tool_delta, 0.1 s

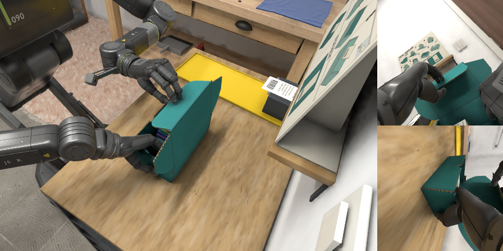R -49 583 325, 57 73 -36, 48 6 88, 4, tips 11 39 122, 20 59 125, 4 59 123, -12 58 123, -28 60 109. L -14 431 432, 68 49 -54, -39 87 31, 20, tips 15 -32 123, 23 -67 125, 6 -68 126, -10 -40 62, -22 -39 55. Base. Camera 611, 5 77 63, 100 -7 0

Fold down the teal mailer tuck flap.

R500500500500500500496t502520491i499489496m501494497r500498499l500500500 L499505503499500500516t500511501i500493500m500495497r500500503l500500501 B500500500
